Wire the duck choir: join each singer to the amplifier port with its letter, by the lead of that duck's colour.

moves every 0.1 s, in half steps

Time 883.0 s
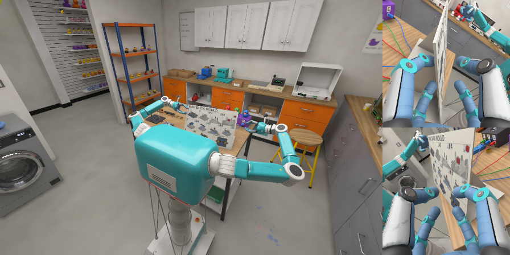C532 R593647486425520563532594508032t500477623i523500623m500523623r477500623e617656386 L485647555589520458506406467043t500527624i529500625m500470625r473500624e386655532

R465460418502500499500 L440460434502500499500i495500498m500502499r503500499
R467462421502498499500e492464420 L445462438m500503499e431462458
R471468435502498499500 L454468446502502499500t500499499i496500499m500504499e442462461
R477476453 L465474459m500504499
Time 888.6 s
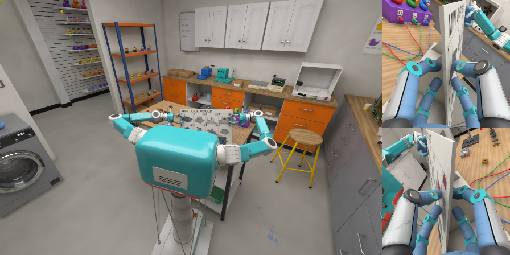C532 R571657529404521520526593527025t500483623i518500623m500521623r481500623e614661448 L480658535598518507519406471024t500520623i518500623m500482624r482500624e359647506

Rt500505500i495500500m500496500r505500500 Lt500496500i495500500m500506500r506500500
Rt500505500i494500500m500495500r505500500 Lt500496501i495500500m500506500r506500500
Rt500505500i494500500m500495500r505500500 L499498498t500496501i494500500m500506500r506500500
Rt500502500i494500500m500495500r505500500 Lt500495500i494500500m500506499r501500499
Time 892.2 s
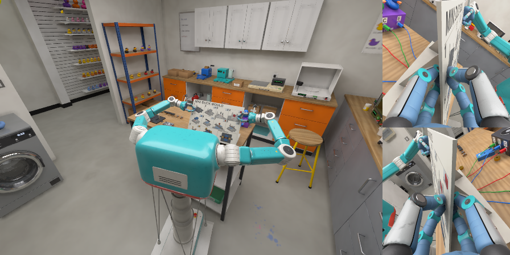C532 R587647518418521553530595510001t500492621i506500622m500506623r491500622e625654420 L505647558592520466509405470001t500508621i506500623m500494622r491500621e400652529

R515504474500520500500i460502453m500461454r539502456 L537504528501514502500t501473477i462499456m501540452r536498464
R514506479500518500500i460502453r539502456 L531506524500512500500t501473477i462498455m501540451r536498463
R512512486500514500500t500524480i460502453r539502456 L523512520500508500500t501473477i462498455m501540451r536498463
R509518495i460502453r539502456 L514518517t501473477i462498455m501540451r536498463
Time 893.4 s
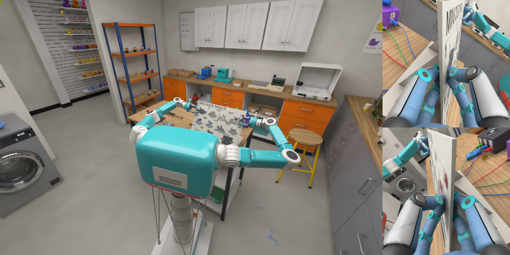C532 R590653515424520562532595508001t500492621i506500622m500506623r491500622e626655411 L513653563588520458506405469001t500508621i506500623m500494622r491500621e420652530

R499506492505504496500i460503452r540503455 L493502498506496498500t501474478i462498455m502540450r535498465
R499506492503504497500i460503452r540503455 L493504498504498499500t501474478i462498455m502540450r535498465
R499506492501504497500i460503452r540503455 L493506498t501474478i462498455m502540449r535498465
R500506494i460503452r540503455 L493504498t501474478i462498455m502540449r535498465
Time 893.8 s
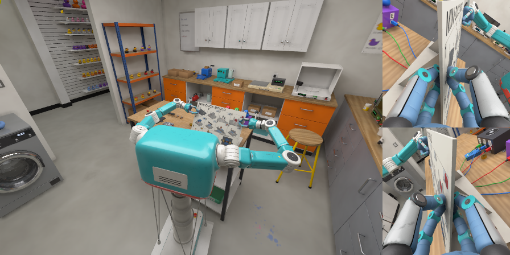C532 R589655514425520563533594510001t500492621i506500622m500506623r491500622e626656409 L512655563588520457505406466001t500508621i506500623m500494622r491500621e418653530

R500506494t500523483i460503452r540503455 L494504500t501474478i462498455m502540449r535498465
R501506496i460503452r540503455 L494504502t501474478i462498455m502540449r535498465
R501506497t500522483i460503452r540503455 L496506501t501474479i462498455m502540449r535497466
R501506497i460503452r540503455 L496504501t501474479i462498455m502540449r535497466
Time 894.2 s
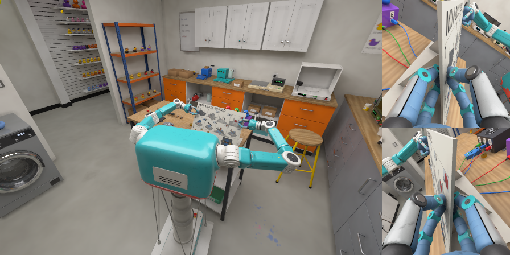C532 R589657513425520563533594510001t500492621i506500622m500506623r491500622e626657408 L512656563588520457505406466001t500508621i506500623m500494622r491500621e418654530

R501504497i460503452r540503455 L496504501t501474479i462498455m502540449r535497466
Ri460503452r540503455 Lt501474479i462498455m502540448r535497466
Rt500522484i460503452r540503455 Lt501474479i462498455m502540448r535497466
Ri460503452r540503455 Lt501474479i462498455m502540448r535497466
Ri460503451r540503454 Lt501474479i462498455m502540448r535497466
Ri460503451r540503454 L499498498500500500500t502474479i462498455m502540448r535497466
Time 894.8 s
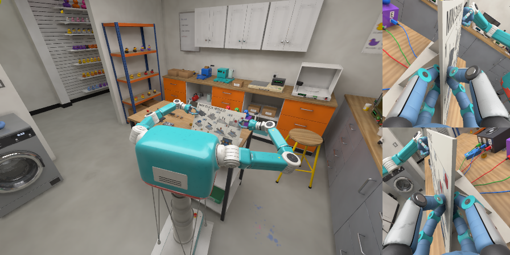C532 R589657513425520563533594510001t500492621i506500622m500506623r491500622e626657408 L512657562588519457504406466001t500508621i506500623m500494622r491500621e418654530

Rt500521484i460503451m500460453r540504454 Lt502475479i462498455m502540448r535497466
Ri460503451r540504454 L500498500t502475480i462498456m502540448r535497467
Ri460503451r540504454 Lt502475480i462498456m502540448r535497467
Rt500516489i465502465m500466467r534502467 Lt501480486i467498469m501536463r528498477
Rt500506497i485502491m500486492r514502492 Lt500493496i487499492m501515491r511499494
Rt500499500i501500500m500501500r499500500 Lt500501500i501500500m500499500r499500500
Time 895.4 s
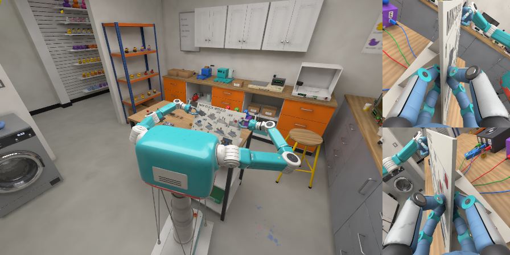C532 R589657513425520563533594510002t500492621i507500623m500507623r490500622e626657408 L512656562588519457504406466002t500509622i507500623m500493623r491500621e419654530

Rt500498500i502500500m500502500r498500500 Lt500502500i502500500m500498500r498500500
R499500498t500497500i503500500m500503500r497500500 Lt500503500i503500500m500497500r497500500
Rt500496500i503500499m500503499r496500500 Lt500503499i503500499m500497499r496500500
Rt500485501i516500499m500516499r486500500 Lt500513500i516500499m500484499r485500501
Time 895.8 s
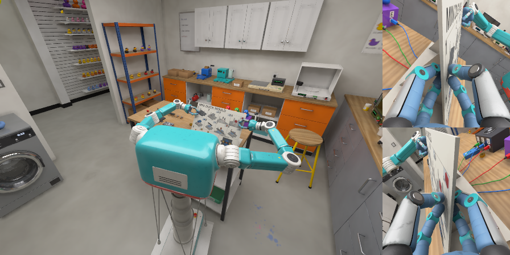C532 R589657513426520564533594509010t500487621i510500623m500511623r487500622e626657408 L512657563588519457504406466010t500513622i510500623m500489623r487500621e418654530

Rt500477501i521500499m500522499r481500500 Lt500521500i520500500m500479500r479500501
Rt500484501i517500500m500517500r486500500 Lt500517500i517500500m500483500r484500501
Rt500494501i509500501r492500501 Lt500507501m500491501r493500501
Rm500503501
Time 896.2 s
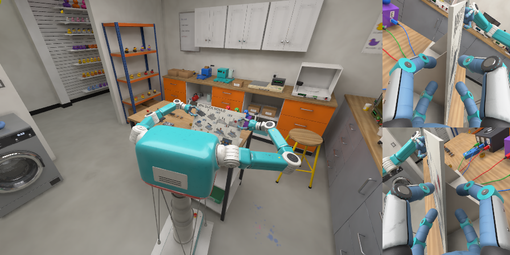C532 R589657513426520564533594509046t500470623i528500623m500529623r472500623e626657408 L512657563588519457504406466045t500531623i528500623m500472623r471500623e418654530

Lt500498501
Rt500501500
hold
Rm500499500
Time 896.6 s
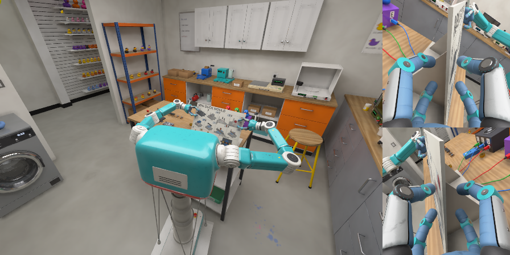C532 R589657513426520564533594509045t500471623i529500623m500529623r471500623e626657408 L512657563588519457504406466044t500529623i529500623m500471623r471500623e418654530

hold
hold
hold
R518498486 L477498512501496502500
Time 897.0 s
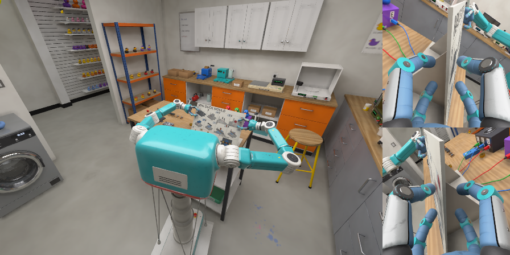C532 R589657513425520563533594509044t500471623i529500623m500529623r471500623e626657408 L512657563588519458504406466044t500529623i529500623m500471623r471500623e418654530

R539498472 L456500525
R548496466 L444498529
R548496466 L448496528
R548490466500504500500 L449488525500496500500
